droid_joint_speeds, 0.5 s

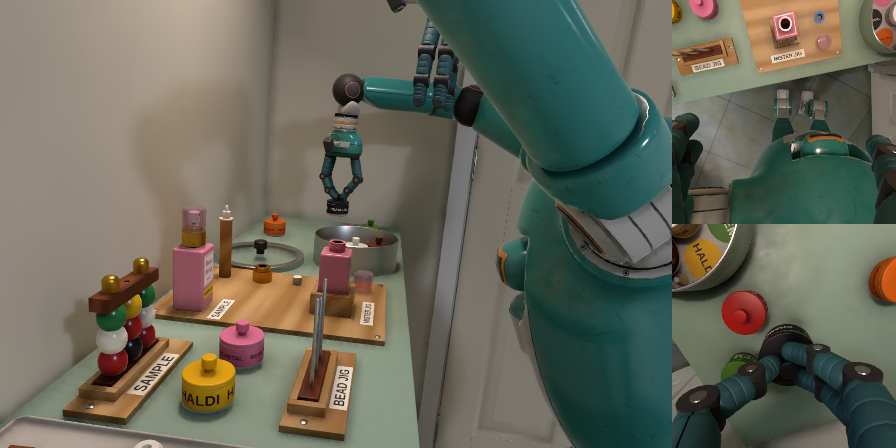R joints 128 78 -92 88 109 -90 41, 556 -301 970, 0 1 -100, 100 -9 0, 3, tips 0 -11 145, 12 7 146, -12 13 146. L joints 157 67 -69 112 -38 106 1, 285 106 1182, 0 0 -100, 0 -100 0, 126, tips 0 75 145, 12 -74 147, -12 -74 147. Torso joints 385. Base. Camera 181 747 1154, 33 -92 -22, -93 -35 8

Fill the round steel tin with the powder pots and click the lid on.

[0.17, -0.16, 0.02, 0.51, 0.11, 0.09, 0.65, 1.00, 0.000, 0.000, -0.001, 0.000, -0.001, 0.000, 0.000, -0.001, 0.000, 0.00, 0.00, 0.00, 0.00, 0.00, 0.00, 0.00, 0.00, 0.000, 0.000, 0.000, 0.000, 0.000, 0.000, 0.000, 0.000, 0.000, 0.001, 0.000, 0.000, 0.000]
